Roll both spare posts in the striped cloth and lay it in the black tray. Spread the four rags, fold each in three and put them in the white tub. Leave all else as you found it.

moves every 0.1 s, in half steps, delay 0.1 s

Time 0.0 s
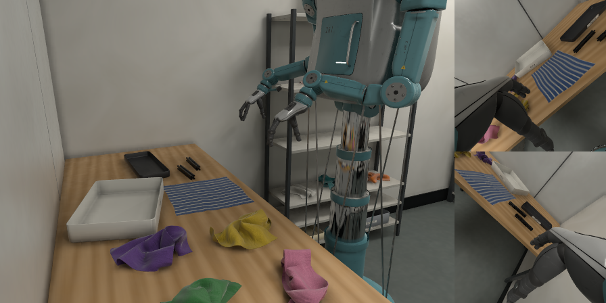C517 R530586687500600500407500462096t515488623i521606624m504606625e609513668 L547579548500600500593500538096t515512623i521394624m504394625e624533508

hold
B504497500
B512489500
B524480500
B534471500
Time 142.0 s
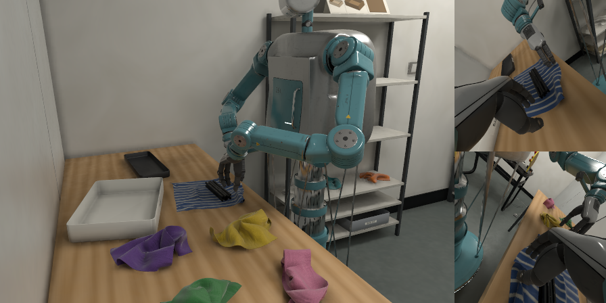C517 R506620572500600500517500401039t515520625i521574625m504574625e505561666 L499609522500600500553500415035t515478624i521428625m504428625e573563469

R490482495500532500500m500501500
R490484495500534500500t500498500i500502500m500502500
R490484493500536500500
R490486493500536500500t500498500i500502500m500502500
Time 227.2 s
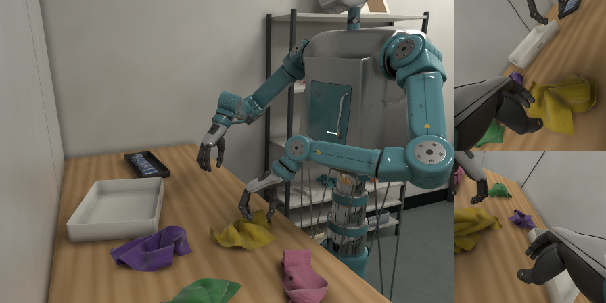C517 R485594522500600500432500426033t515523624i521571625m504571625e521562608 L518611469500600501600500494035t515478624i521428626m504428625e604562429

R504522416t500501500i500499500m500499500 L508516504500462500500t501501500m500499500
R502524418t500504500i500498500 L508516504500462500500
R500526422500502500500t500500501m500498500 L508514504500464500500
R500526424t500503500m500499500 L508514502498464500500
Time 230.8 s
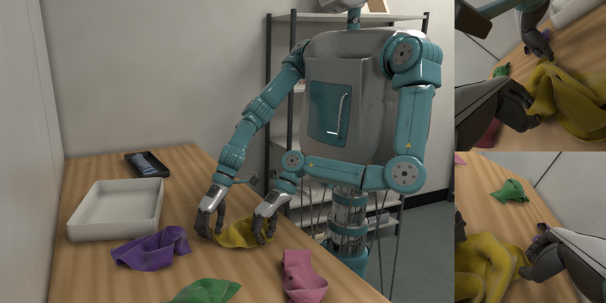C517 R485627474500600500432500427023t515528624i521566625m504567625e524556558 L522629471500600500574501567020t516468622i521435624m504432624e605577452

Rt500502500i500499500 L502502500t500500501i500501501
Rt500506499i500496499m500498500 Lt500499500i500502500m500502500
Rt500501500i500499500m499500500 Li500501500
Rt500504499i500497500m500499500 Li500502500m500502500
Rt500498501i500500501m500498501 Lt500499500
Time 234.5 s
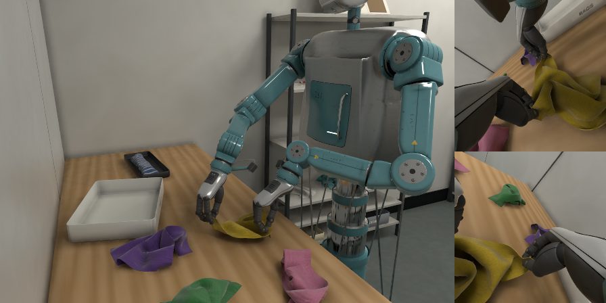C517 R484618481499600500434500424000t516544622i523555625m504553623e517555569 L522620471500600500586500550000t516459623i520445625m504446624e607574445

R502454534500494500500 L500452506500530500500
R504454538502494500500 L500450508502532500500
R504452540502494500500 L502448508502534498500
R506450542500490498500 L502444508500534500500
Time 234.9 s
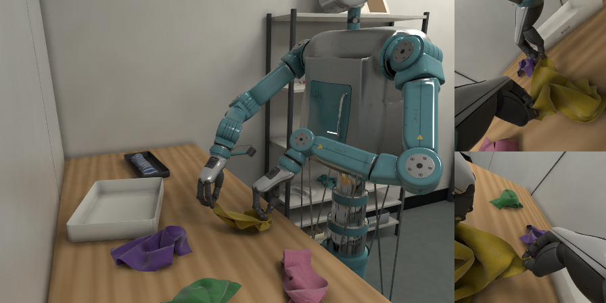C517 R484608488500600500438500422000t516544622i523555625m504553623e513553579 L523610473500600500595500530000t516459623i520445625m503447624e606569437

R508446546500488498500 L503442512500536500500t502479491
R513444549500486500500e477474559 L503442514500538500500
R517444553500486500500 L505440516500538500500
R521444555502486500500 L507440518500538500500
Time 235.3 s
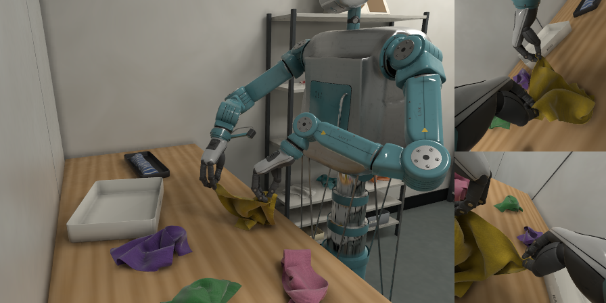C517 R486597497500600500444500417000t516545622i523554625m504553623e508549590 L523598475500600500600500505000t516458623i520445625m503447624e604563431

R523442555502486498500 L507440520502538498500
R525442555500486498500 L507440520500538498500
R527444555500488498500 L509442522500536500500
R529446551500488500500 L509444520500536500500
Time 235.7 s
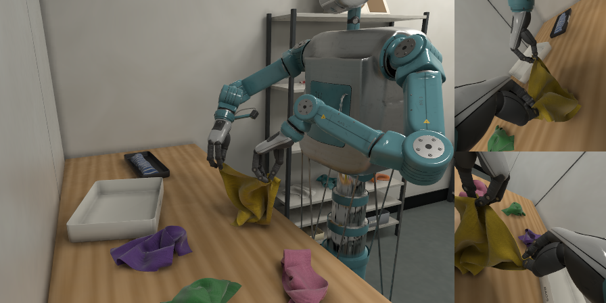C517 R491585509500600500453500412000t516545622i523554625m504553623e506544603 L525585479500600500597500477000t516458623i520445625m503447624e600557426

R530448546500486500500 L509446518502536500500
R532450542502484498500 L509448516502534500500t502479490
R532452538502484498500 L509452516500530500500
R534454536502482500500 L509454516500526500500
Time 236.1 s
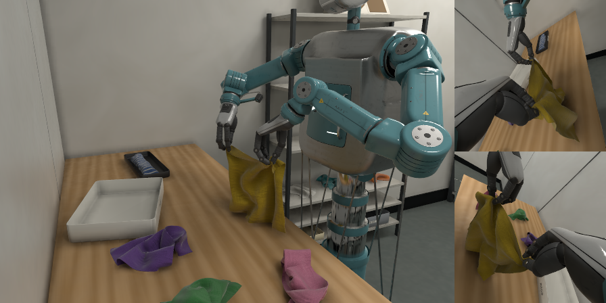C517 R498574519500600500462500408000t516545622i523554625m504553623e506538613 L527574483500600500588500453000t516458623i520445625m503447624e595551422

R534458536500482500500 L509456516500524498500
R534460534500482498500 L511460513500522498500
R534462530500484498500e501470528 L509462512500522500500
R535466526500484500500 L509466512500520500500
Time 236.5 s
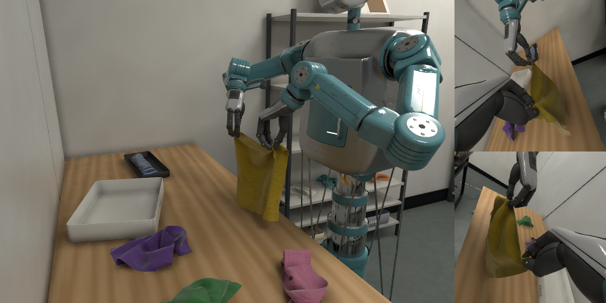C517 R505565526500600500474500403000t516545622i523554625m504553623e506533621 L529565486500600500579500438000t516458623i520445625m503447624e590547421

R533468524500486500500 L509468512500518500500
R531472522502486498500 L509472510500518500500
R523478517502490498500 L506480508502514500500
L502490502
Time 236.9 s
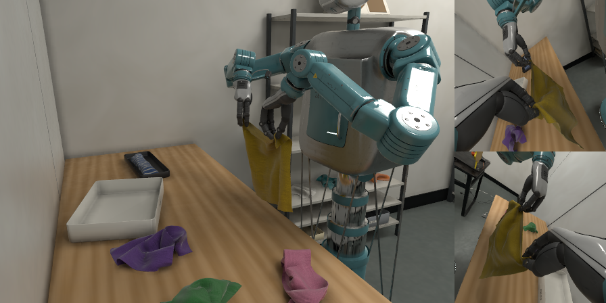C517 R512558531500600500484500401000t516545622i523554625m504553623e507528625 L531558488500600500569500428000t516458623i520445625m503446624e587544421

R502498502
hold
L500500500
R500500500
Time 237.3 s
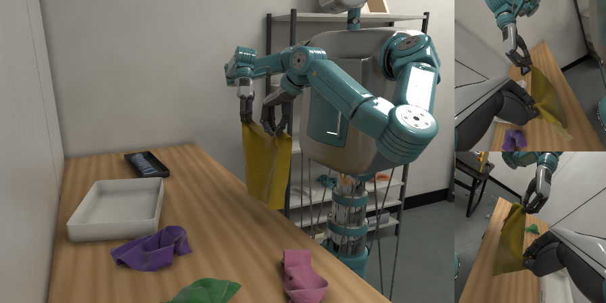C517 R513557532500600500486500401000t516545622i523554625m504553623e507527626 L531557489500600501567501426000t516458623i520445625m503446624e586543421

hold
hold
hold
hold
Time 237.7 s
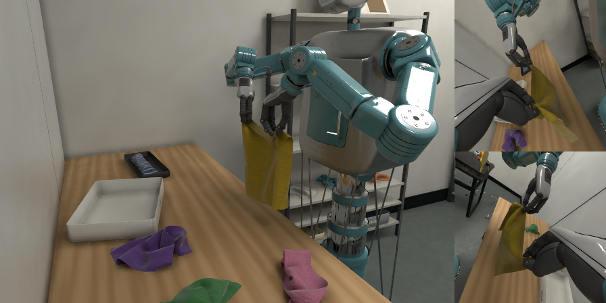C517 R513557533500600500486500401000t516545622i523554625m504553623e507527626 L531557489500600501567501426000t516458623i520445625m503446624e586543421

hold
hold
hold
hold
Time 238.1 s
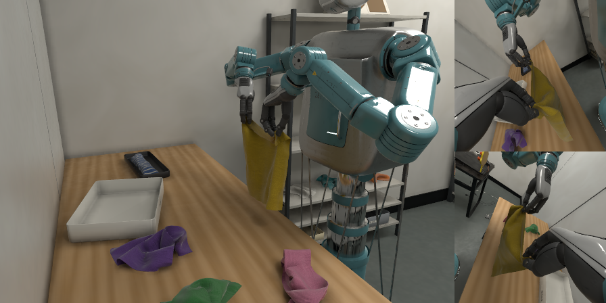C517 R513557532500600500486500401000t516545622i523554625m504553623e507527626 L531557489500600501567501426000t516458623i520445625m503446624e586543421

hold
hold
hold
hold
